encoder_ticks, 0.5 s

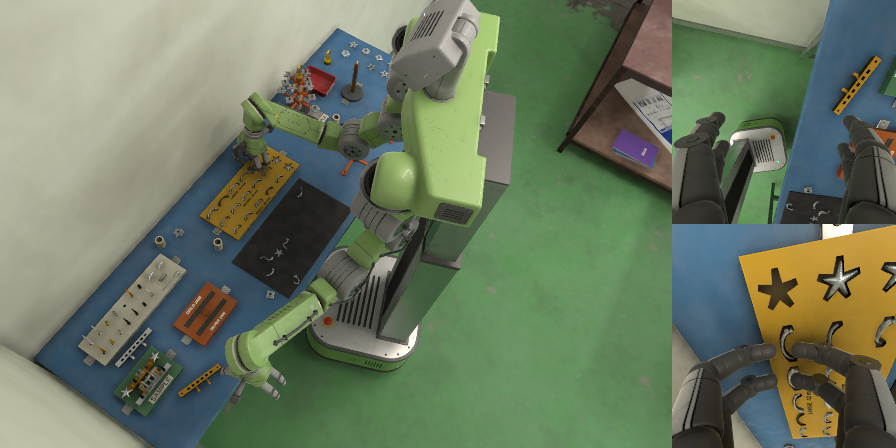R joints -1 1 24 80 147 124 -13, 514 -150 15, 9 17 -98, -89 46 0, 14, tips 18 -15 131, 18 15 131, -18 15 131, -18 -15 131. L joints 57 -22 79 54 123 144 -124, 297 532 129, 0 0 -100, 98 -18 0, 126, tips 18 74 147, 18 -74 147, -18 -74 147, -18 74 147. Torso joints 739. Base. Camera 150 791 1505, 2 -47 -88, -97 -21 9
2040,2059,2319,2963,3717,3457,1900,14,18,-15,131,18,15,131,-18,15,131,-18,-15,131,2699,1803,2945,2657,3450,3684,636,126,18,74,147,18,-74,147,-18,-74,147,-18,74,147,739,0,0,2048

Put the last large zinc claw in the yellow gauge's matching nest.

1998,1917,2398,3087,3651,3566,1806,14,18,-15,131,18,15,132,-18,15,131,-18,-15,131,2699,1803,2946,2658,3450,3685,635,126,18,74,147,18,-74,147,-18,-74,147,-18,74,147,739,0,0,2048
